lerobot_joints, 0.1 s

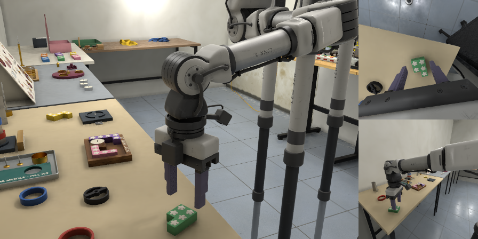R joints -111 96 102 89 83 78 -23, 456 520 53, 1 0 -100, -72 69 0, 57. Torso joints 631. Base. Camera 483 1067 392, -3 -94 -33, -100 3 -1
{"j1.pos": -111.0, "j2.pos": 96.2, "j3.pos": 101.6, "j4.pos": 89.0, "j5.pos": 83.4, "j6.pos": 78.2, "j7.pos": -22.9, "grip.pos": 52, "t1.pos": 630.8, "forward.pos": 0.0, "left.pos": 0.0, "turn_left.pos": 0.0}

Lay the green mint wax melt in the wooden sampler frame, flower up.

{"j1.pos": -110.8, "j2.pos": 95.2, "j3.pos": 102.6, "j4.pos": 88.7, "j5.pos": 84.3, "j6.pos": 77.1, "j7.pos": -22.9, "grip.pos": 52, "t1.pos": 630.7, "forward.pos": -0.1, "left.pos": 0.0, "turn_left.pos": 0.0}
